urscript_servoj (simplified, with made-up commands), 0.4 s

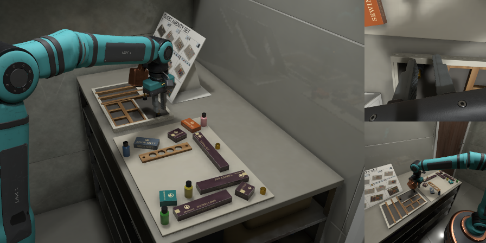R joints -38 8 100 0 72 -76, 586 405 77, 0 0 -100, -91 -40 0, 23. Camera 311 -718 744, 26 81 -53, 95 -30 1
servoj([-0.6565, 0.1310, 1.7412, 0.0005, 1.2631, -1.3305])
rq_move(202)

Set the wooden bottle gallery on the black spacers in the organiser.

servoj([-0.5214, 0.0153, 1.8747, -0.0029, 1.2466, -2.2197])
rq_move(135)
